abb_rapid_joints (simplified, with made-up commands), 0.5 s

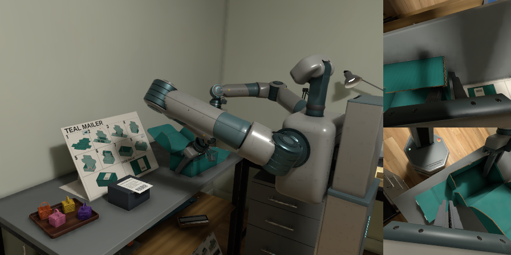R joints 107 39 -104 92 -60 80 -97, 615 -174 896, -14 28 -95, 58 80 15, 8. L joints 114 23 -127 130 -127 68 -61, 591 106 801, 58 2 -81, -3 100 0, 26. Torso joints 541. Camera -250 1096 1369, 60 -75 -27, -77 -63 5
T_ROB_R: MoveAbsJ [107.4,39.4,-103.7,91.9,-59.8,79.6,-96.8], v10, fine, tool0;
T_ROB_R: g_MoveTo 8.5;
T_ROB_L: MoveAbsJ [113.9,23.1,-126.8,129.7,-127.0,68.4,-60.9], v10, fine, tool0;
T_ROB_L: g_MoveTo 26.2;
Set_torso [540.8];

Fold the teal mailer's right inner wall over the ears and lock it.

T_ROB_R: MoveAbsJ [103.7,44.0,-100.6,85.4,-56.3,87.8,-125.3], v150, fine, tool0;
T_ROB_R: g_MoveTo 7.8;
T_ROB_L: MoveAbsJ [120.8,24.7,-122.7,129.2,-115.7,68.2,-64.4], v150, fine, tool0;
T_ROB_L: g_MoveTo 30.2;
